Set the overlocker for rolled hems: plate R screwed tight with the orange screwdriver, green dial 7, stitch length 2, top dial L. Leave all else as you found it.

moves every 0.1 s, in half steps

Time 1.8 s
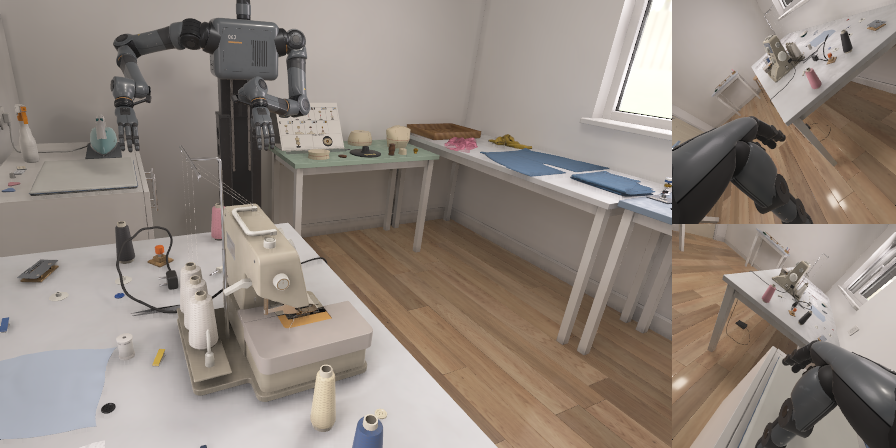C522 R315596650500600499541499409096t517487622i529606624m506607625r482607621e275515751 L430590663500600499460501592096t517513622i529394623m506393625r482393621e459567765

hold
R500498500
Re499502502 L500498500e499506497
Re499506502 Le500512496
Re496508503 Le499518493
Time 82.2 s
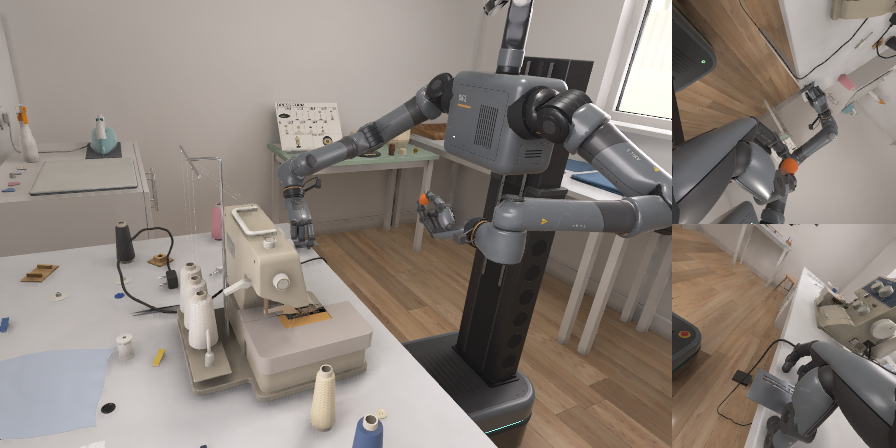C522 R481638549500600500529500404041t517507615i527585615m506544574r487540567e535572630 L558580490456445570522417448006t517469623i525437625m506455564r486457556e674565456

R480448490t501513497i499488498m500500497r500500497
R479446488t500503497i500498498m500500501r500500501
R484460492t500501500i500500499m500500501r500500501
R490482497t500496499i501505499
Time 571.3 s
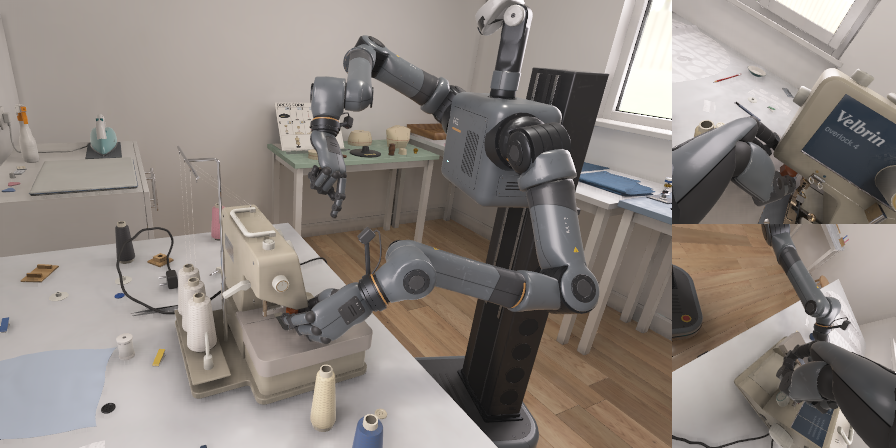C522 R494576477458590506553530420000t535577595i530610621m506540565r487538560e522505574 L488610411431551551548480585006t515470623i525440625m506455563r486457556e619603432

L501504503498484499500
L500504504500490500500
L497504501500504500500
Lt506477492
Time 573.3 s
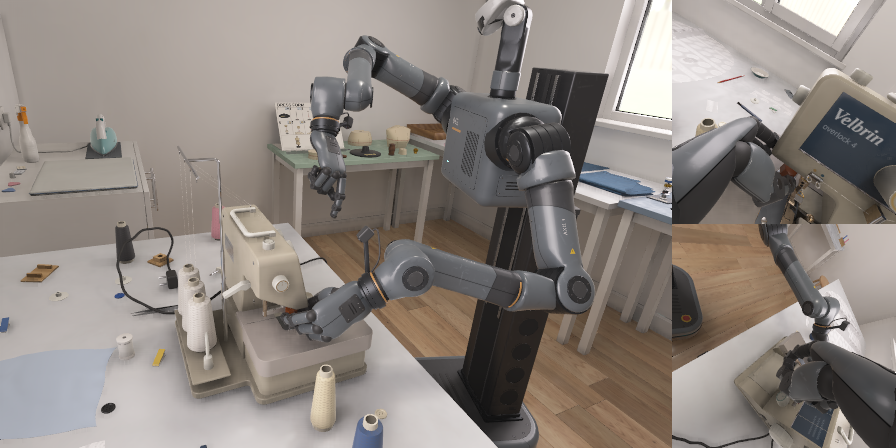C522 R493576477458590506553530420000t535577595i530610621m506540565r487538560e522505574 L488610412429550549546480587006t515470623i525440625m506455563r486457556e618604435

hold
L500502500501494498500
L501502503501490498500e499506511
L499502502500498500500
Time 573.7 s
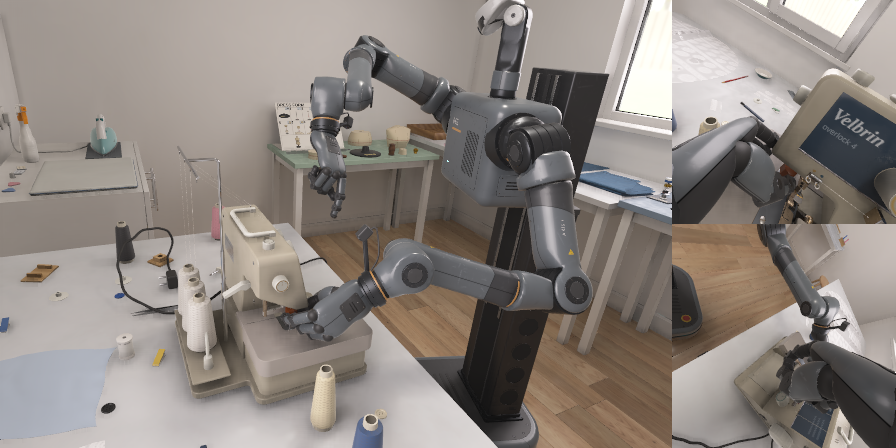C522 R493576477458590506553530420000t535577595i530610621m506540565r487538560e522505574 L488610412427551546542480588006t515470623i525440625m506455563r486457556e618605436

L498502499500508500500
hold
L501502498
hold
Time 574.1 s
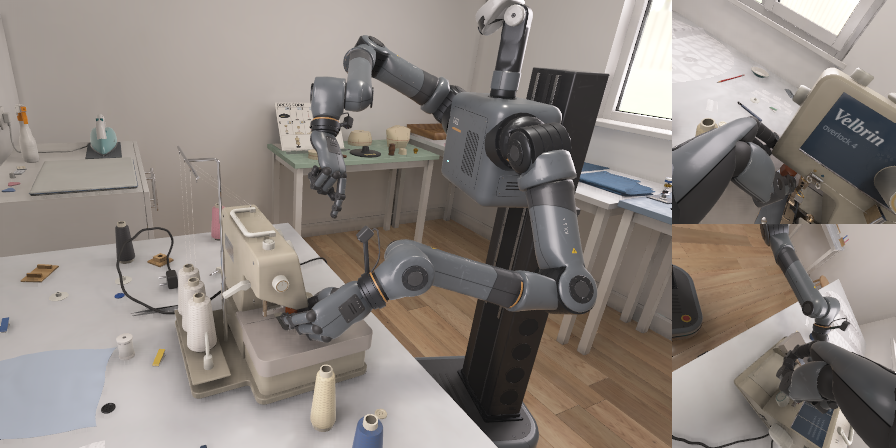C522 R494576476458590506553530420000t535577595i530610621m506540565r487538560e522505574 L488610411429551549546480587006t516470623i525440625m506455563r486457556e618603434

hold
hold
hold
L499502497500506500500
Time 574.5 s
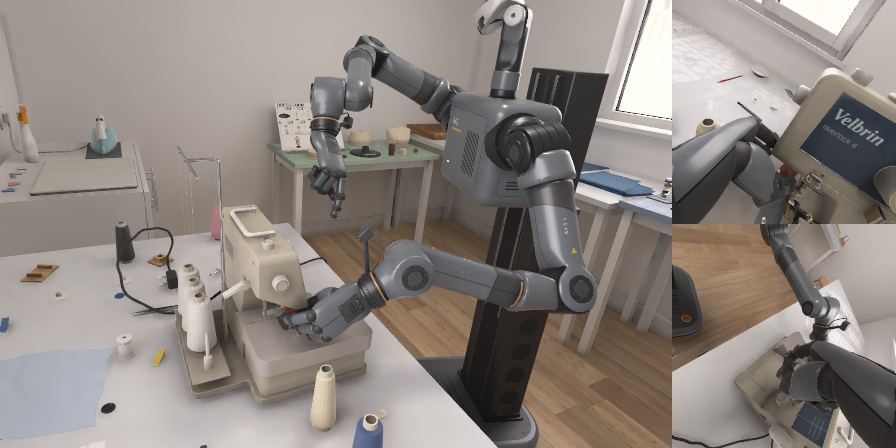C522 R493576476458590506553530420000t535577595i530610621m506540565r487538560e522505574 L488610412429551549546480587006t516470623i525440625m506455563r486457556e618603434

L499502497500510500500
L501502498500498500500
L502502501500484500500
L501502503500490500500
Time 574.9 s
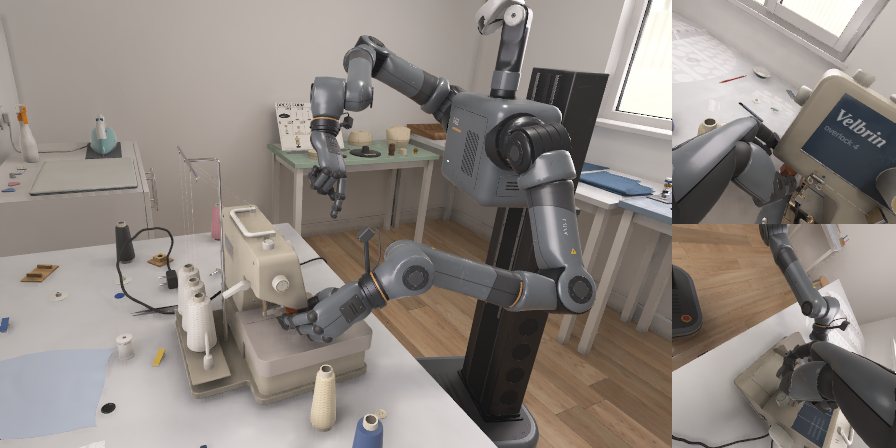C522 R494576476458590506553530420000t535577595i530610621m506540565r487538560e522505574 L488610411428550547543480588006t516470623i525440625m506455563r486457556e618604434

L500502500500502500500
L499502497500506500500
hold
hold
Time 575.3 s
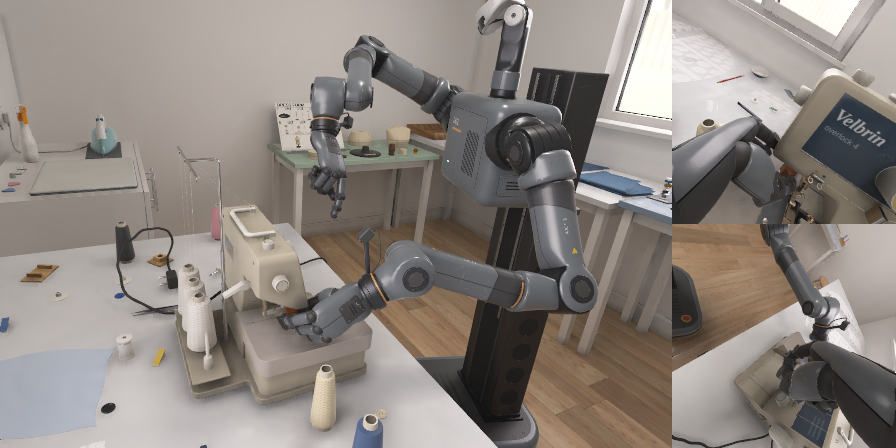C522 R494576476458590506553530420000t535577595i530610621m506540565r487538560e522505574 L488610411429550549546480587006t516470623i525440625m506455563r486457556e619603433

hold
hold
hold
L501502498501506498500
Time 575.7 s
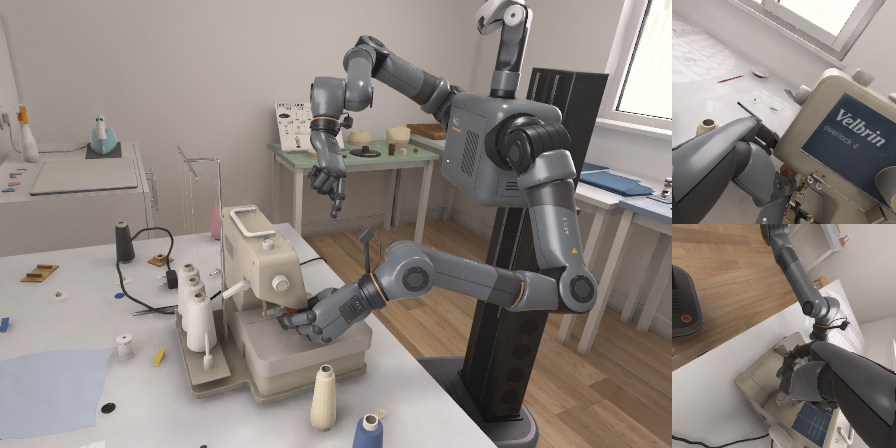C522 R493576477458590506553530420000t535577595i530610621m506540565r487538560e522505574 L488610411429550549546480587006t516470623i525440625m506455563r486457556e619603433

L499502497501508498500
L501502498500496500500
L502502501500484500500
L502500501498492499500
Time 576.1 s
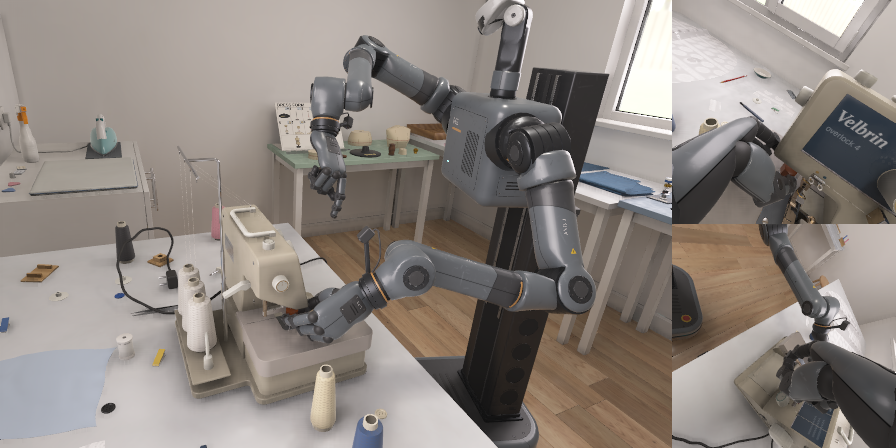C522 R493576477458590506553530420000t535577595i530610621m506540565r487538560e522505574 L488610411428550547543480588006t516470623i525440625m506455563r486457556e618604434

L500500500498504499500
hold
Lt504479493i498520491
Lt504477492i498522490
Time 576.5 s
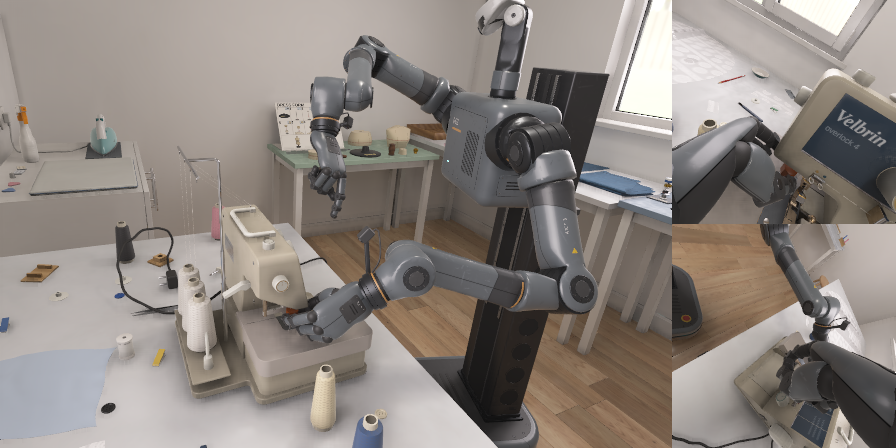C522 R493576476458590506553530420000t535577595i530610621m506540565r487538560e522505574 L488610411429551549545480587006t516470623i525440625m506455563r486457556e619603433

hold
Lt505477492
L499502497
hold
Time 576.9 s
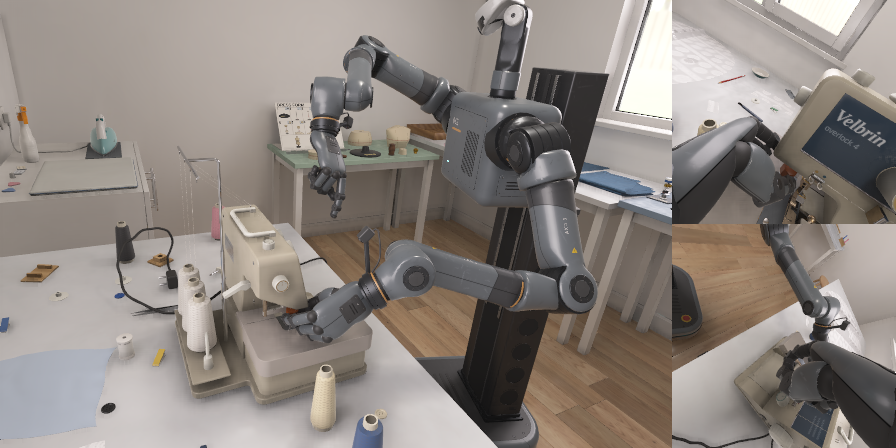C522 R493576477458590506553530420000t535577595i530610621m506540565r487538560e522505574 L488610411429551549545480587006t515470623i525440625m506455563r486457556e619603433

hold
L499502497500506500500
L499502497500510500500
L501502498500498500500
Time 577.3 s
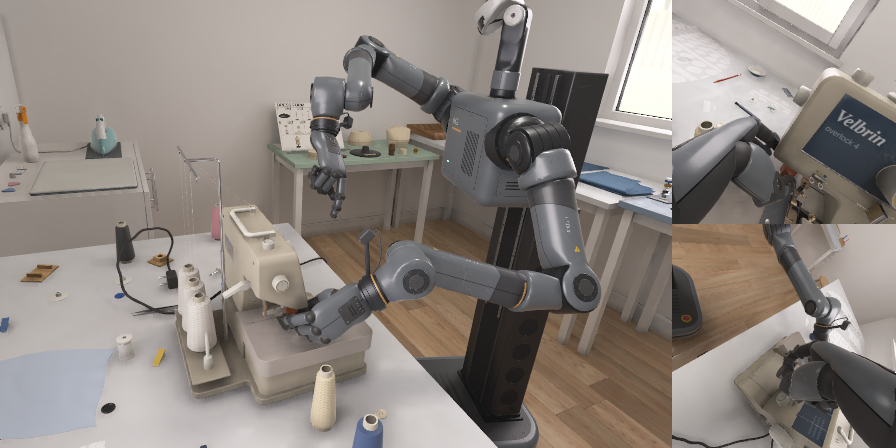C522 R493576477458590506553530420000t535577595i530610621m506540565r487538560e522505574 L488610411431551551548480585006t516470623i525440625m506455563r486457556e619602431

L503502499500484500500
L502502501500490500500
L498500499500504500500
L500500496t505479493i499520491
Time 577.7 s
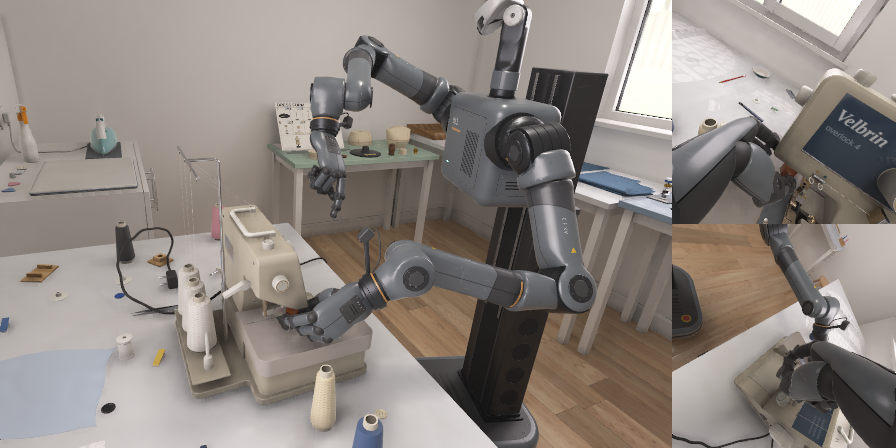C522 R493576477458590506553530420000t535577595i530610621m506540565r487538560e522505574 L488611411429551549545480587006t515470623i525440625m506455563r486457556e619603434

Lt505477492i498522490
hold
hold
hold
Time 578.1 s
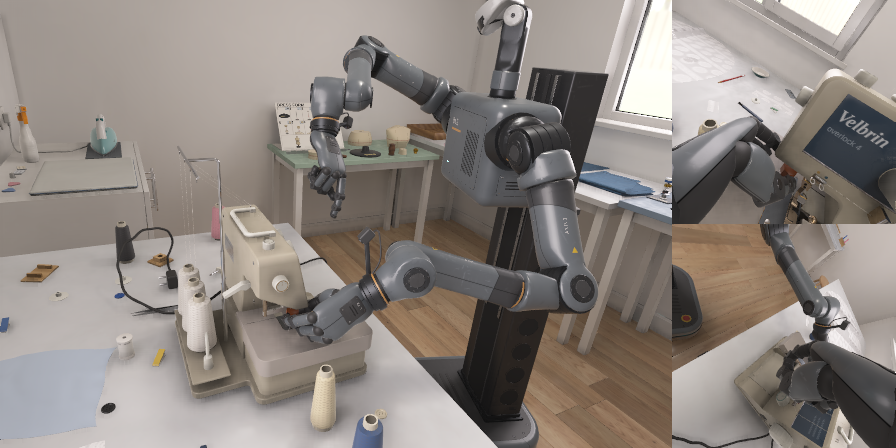C522 R493576477458590506553530420000t535577595i530610621m506540565r487538560e522505574 L488611411429551549546480587006t516470623i525440624m506455563r486457556e619603433

hold
L500502500500496500500
L499504502500494500500
L500504500498498499500
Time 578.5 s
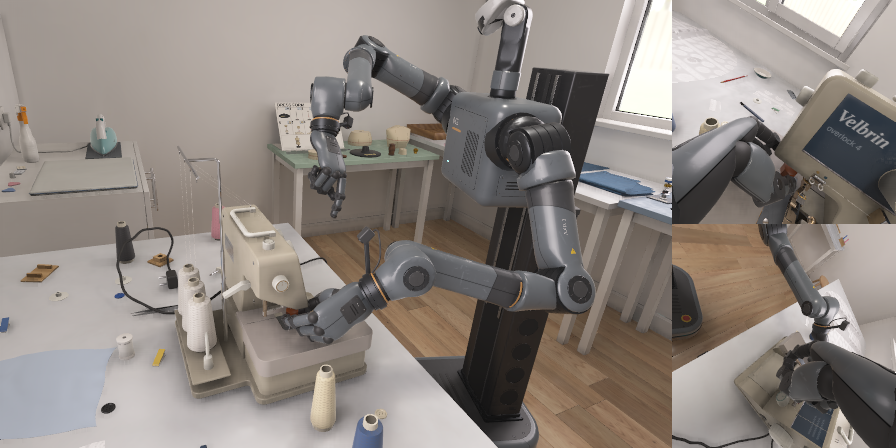C522 R493576477458590506553530420000t535577595i530610621m506540565r487538560e522505574 L488611411428550548544480588006t516470623i525440624m506455563r486457556e618604435

L500504500498504499500e505492485
L501504498e505490485
Le502494492
L501504498500502500500
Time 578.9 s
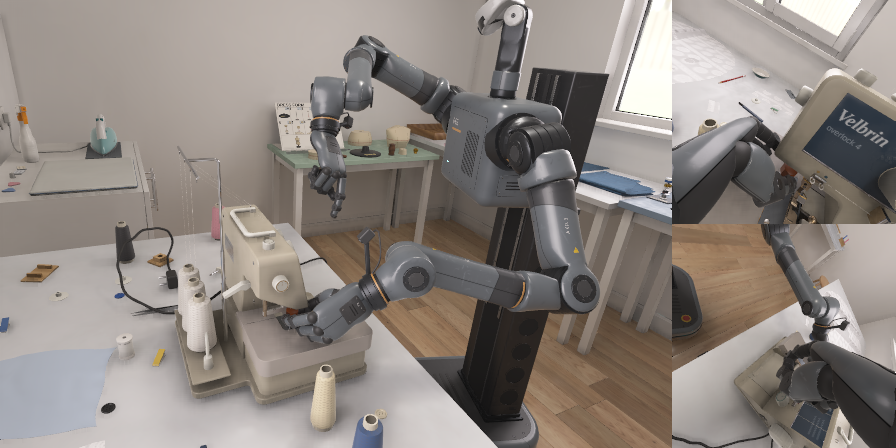C522 R494576476458590506553530420000t535577595i530610621m506540565r487538560e522505574 L488611411429551549545480587006t516470623i525440624m506455563r486457556e619603433

hold
hold
hold
L500504500
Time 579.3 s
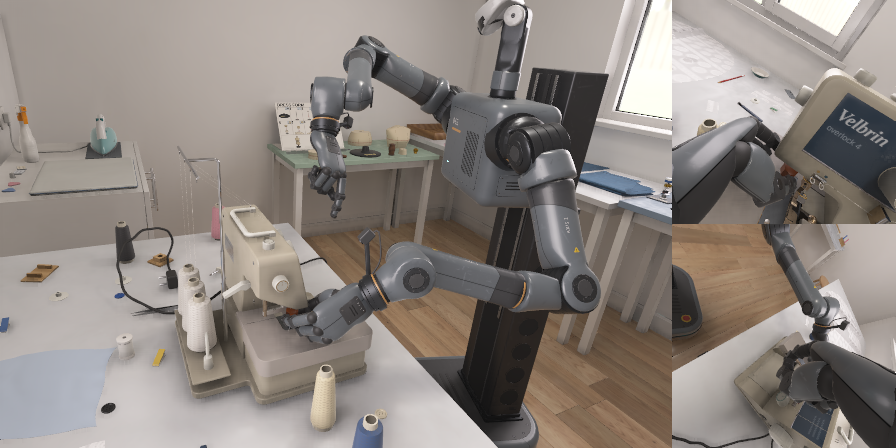C522 R493576477458590506553530420000t535577595i530610621m506540565r487538560e522505574 L488611411429550549546480587006t516470623i525440624m506455563r486457556e619602432

L500504500501502498500
L498504499501510498500
L497504496500518500500
L497504496500526500500
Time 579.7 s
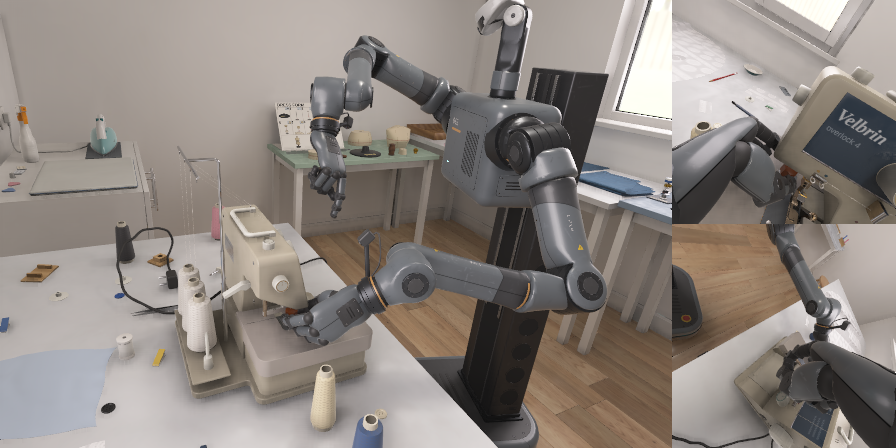C522 R494576477458590506553530420000t535577595i530610621m506540565r487538560e522505574 L488611411434550555553480582006t516470623i525440624m506455563r486457556e619600429

L498504495500532500500
L498504495499530497500
L497504496499524497500
L499504497500514500500
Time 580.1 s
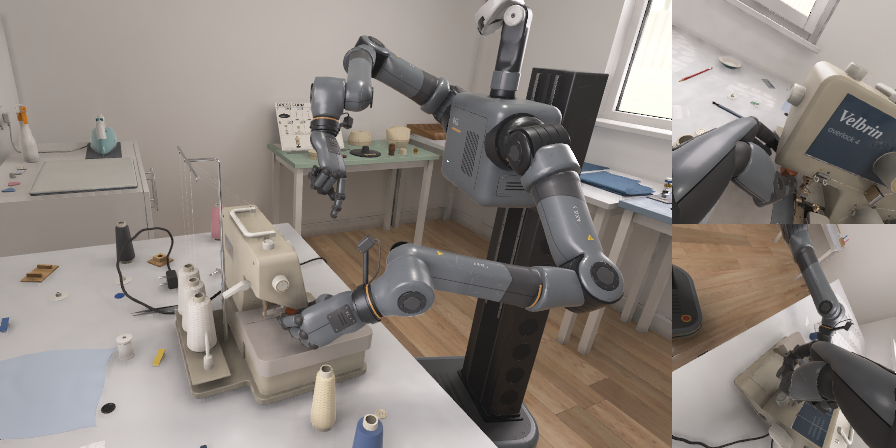C522 R493576477458590506553530420000t535577595i530610621m506540565r487538560e522505574 L487611410446551567568480571006t516470623i525440624m506455563r486457556e619591419

hold
hold
hold
hold
L500504500501510498500
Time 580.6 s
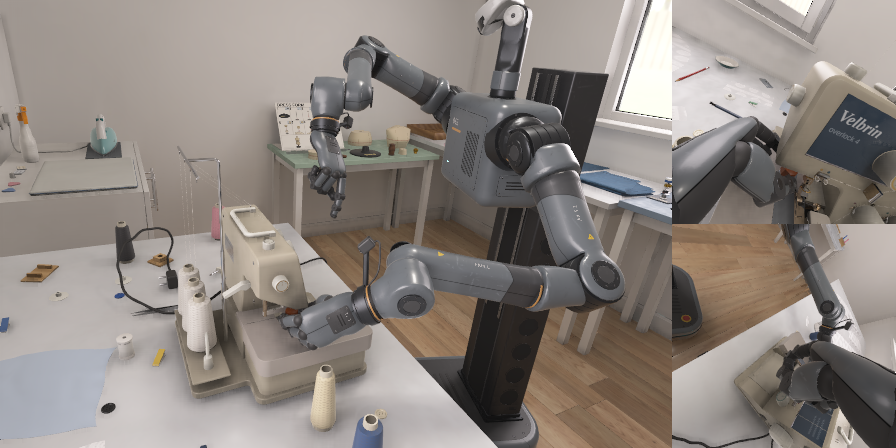C522 R493576477458590506553530420000t535577595i530610621m506540565r487538560e522505574 L487611411446550568569480569006t516470623i525440624m506455563r486457556e618591418

L498504499501518498500
L497504496498522499500
L497504496498524499500
L498504499500520500500
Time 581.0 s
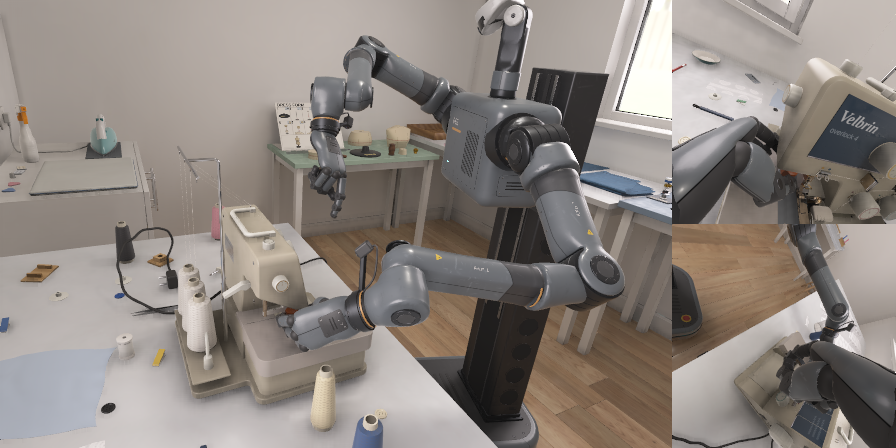C522 R494576477458590506553530420000t535577595i530610621m506540565r487538560e522505574 L487611410458551575579480558006t516470623i525440624m506455563r486457556e615587415

L498504499500516500500
Lt502476492
hold
hold
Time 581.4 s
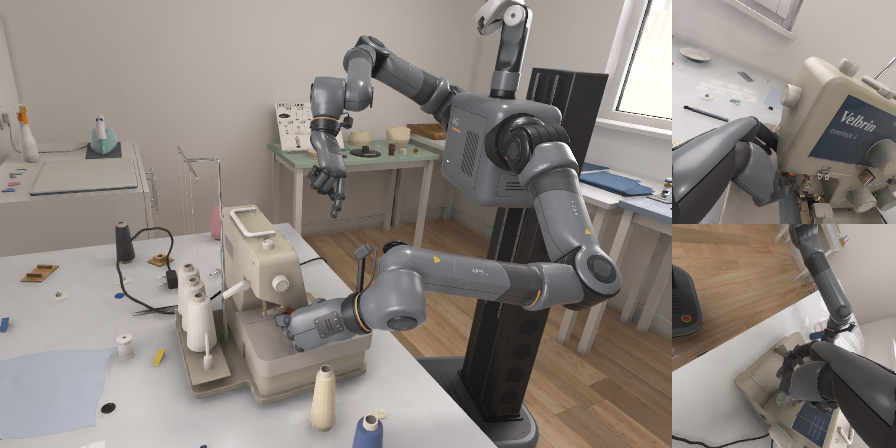C522 R493576477458590506553530420000t535577595i530610621m506540565r487538560e522505574 L487611410461551577582480554006t516470623i525440624m506455563r486457556e613586414

hold
hold
L499506497501508498500
L499504497501516498500
L496504498500522500500
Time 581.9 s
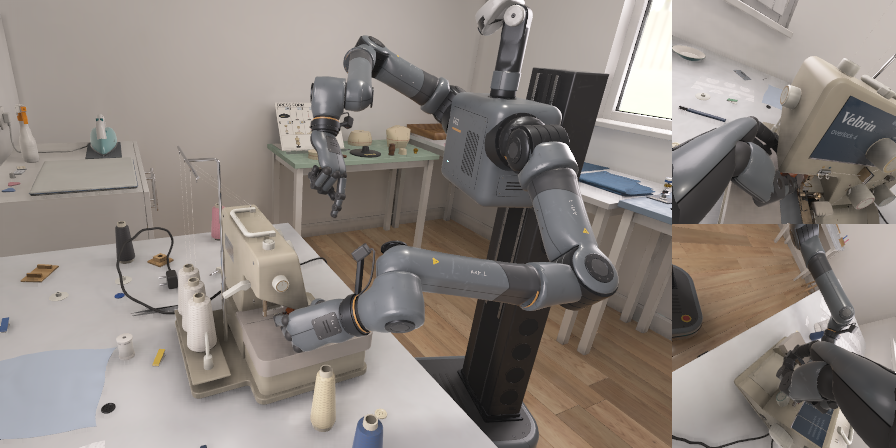C522 R494576477458590506553530420000t535577595i530610621m506540565r487538560e522505574 L487611410466551579584480550006t515470623i525440624m506455563r486457556e610586413

L496504498500524500500
L498504499500520500500
L498504499500516500500
hold
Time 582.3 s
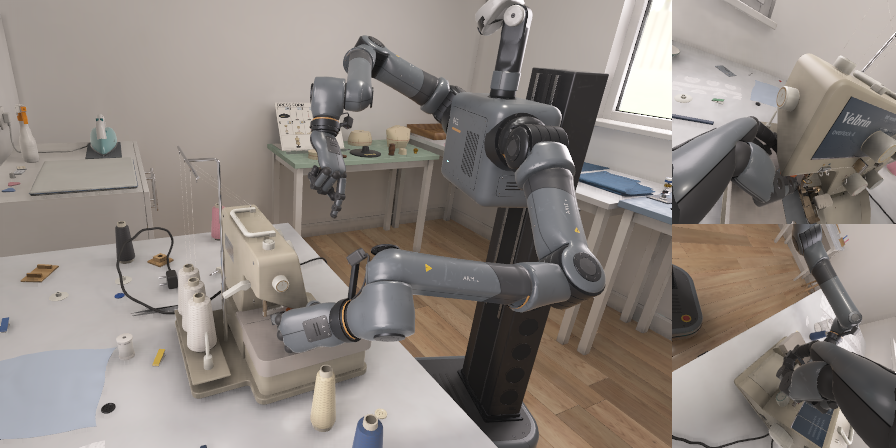C522 R493576477458590506553530420000t535577595i530610621m506540565r487538560e522505574 L487611410477550583590480538006t515471623i525440624m506455563r486457556e604585413

hold
hold
hold
hold
L503504499498494499500
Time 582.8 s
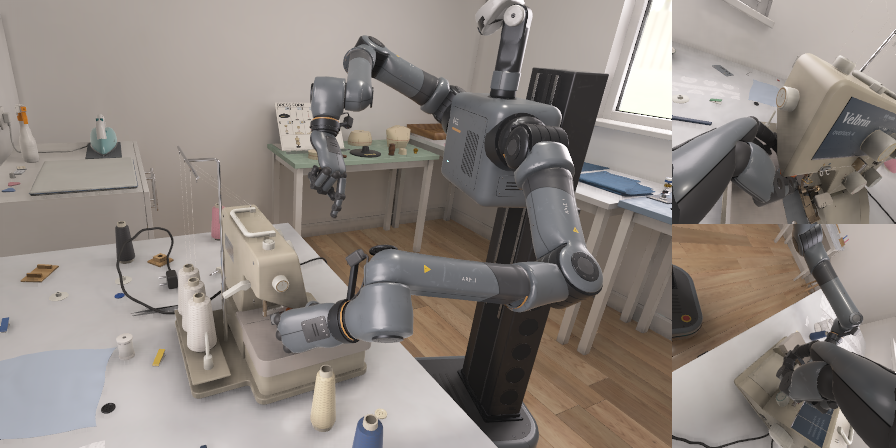C522 R493576477458590506553530420000t535577595i530610621m506540565r487538560e522505574 L487611410477550583591480537007t515471623i525441624m506455563r486457556e604585413

L504504500498488499500
L504504502498486499500
L504504502500486500500
L502504501500490500500
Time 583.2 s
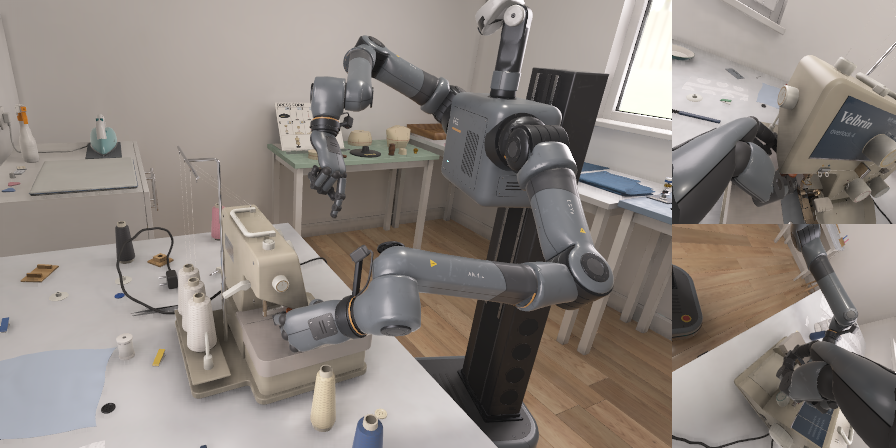C522 R494576477458590506553530420000t535577595i530610621m506540565r487538560e522505574 L487611410468551580586480547006t514470623i525441624m506455563r486457556e609586413

hold
hold
hold
Lt505476491i498521491
hold
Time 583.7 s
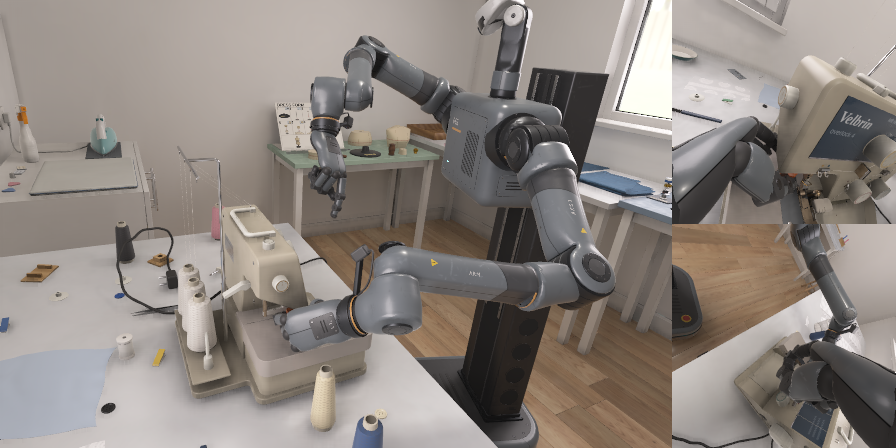C522 R494576477458590506553530420000t535577595i530610621m506540565r487538560e522505574 L487611410468551580586480547006t514470623i525441624m506455563r486457556e609586413

hold
L498506499500504500500t505481494i499517493
L496504498500510500500t504485496i499514495
L496504498500510500500t503488497i499511496
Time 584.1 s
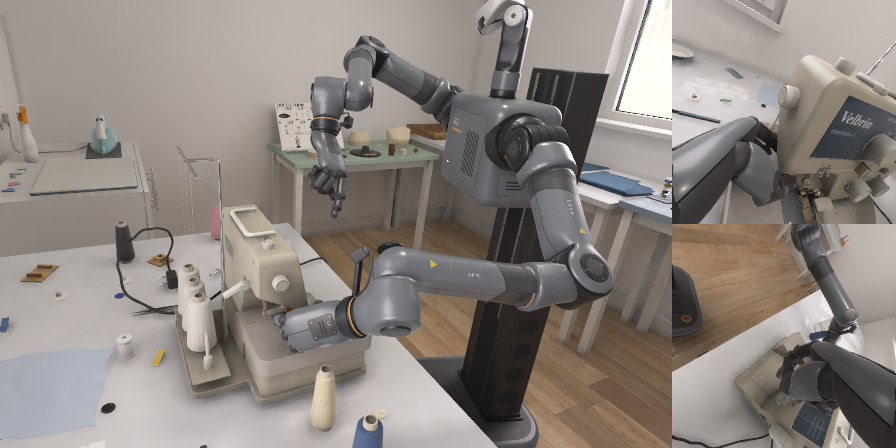C522 R494576477458590506553530420000t535577595i530610621m506540565r487538560e522505574 L487611410471551581587480544006t515470623i525440625m506455563r486457556e608586413

L498502499500508500500t503489497i499509497
L499502502t502490498i499508498
Lt502491498i500507498
Lt501493498i499506498
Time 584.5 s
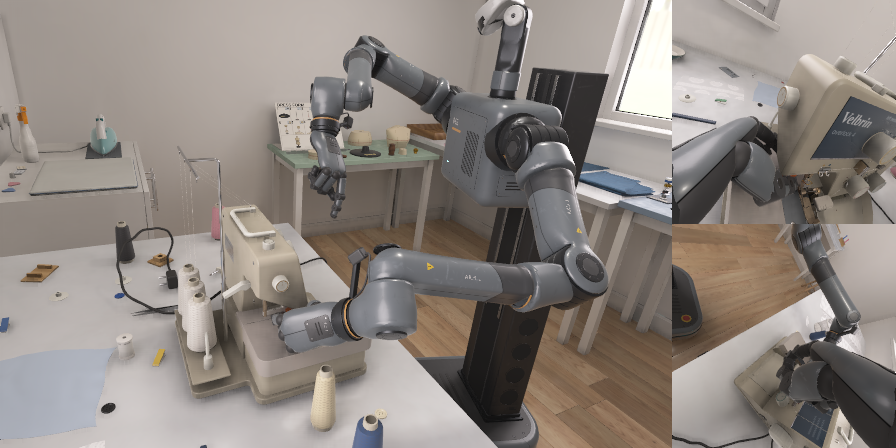C522 R493576476458590506553530420000t535577595i530610621m506540565r487538560e522505574 L487611410473550582589480541008t516471623i525439625m506455563r486457556e606586413

Lt501492498
hold
Li499505498m500500501
L500502500
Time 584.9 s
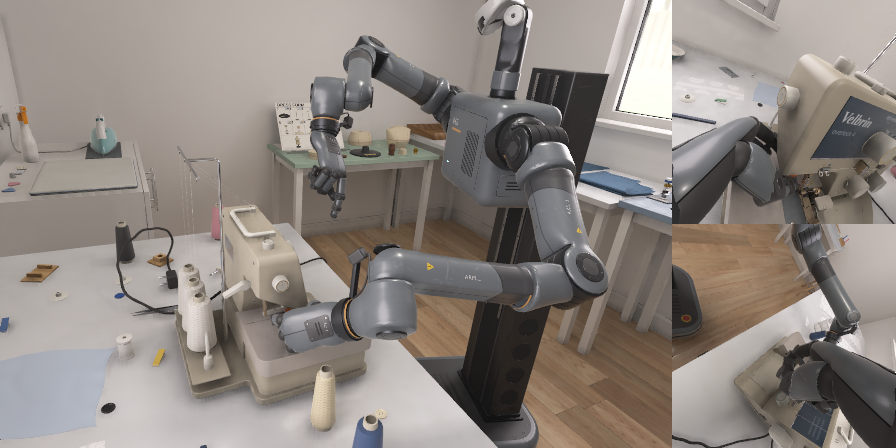C522 R493576476458590506553530420000t535577595i530610621m506540565r487538560e522505574 L487611410473551582589480541008t516471623i525439625m506455563r486457556e606586413

hold
hold
Lt501497499i500503499
Lt500501500i500501500
L500500500i500499500
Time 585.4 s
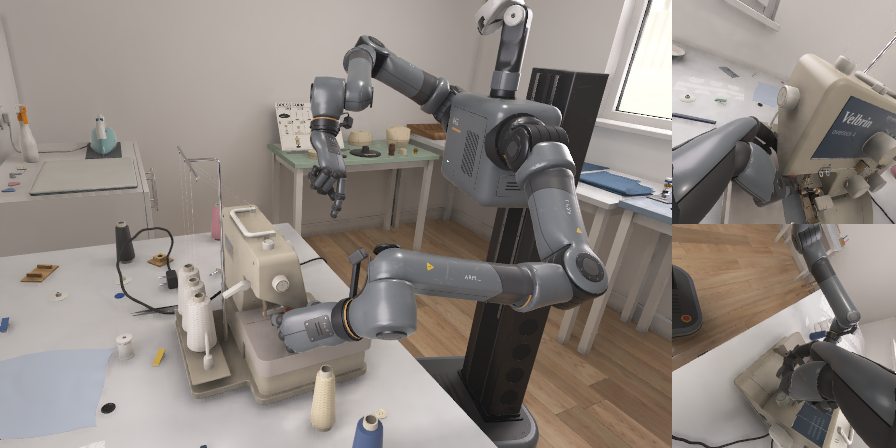C522 R493576476458590506553530420000t535577595i530610621m506540565r487538560e522505574 L487611410473551582589480541009t516472623i525439624m506455564r486457556e606586413

Lt500501500i500498500
Lt500502500i500497500
hold
Li500498500m500500501r500500501
